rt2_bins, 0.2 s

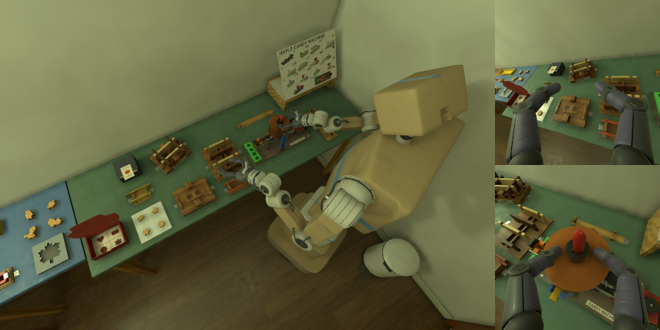R 501 -104 209, 78 17 -60, 16 -99 -7, 48, tips 0 -32 146, 0 32 146. L 482 340 363, 92 10 -37, -1 -96 -28, 51, tips 0 34 145, 0 -33 146. Base. Camera 101 634 1303, 29 -34 -89, -74 -67 1

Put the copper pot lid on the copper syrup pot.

0 123 127 138 128 128 128 158 128 128 128 128 128 128 128 128 128 128 128 128 152 128 128 128 128 128 128 128 128 128
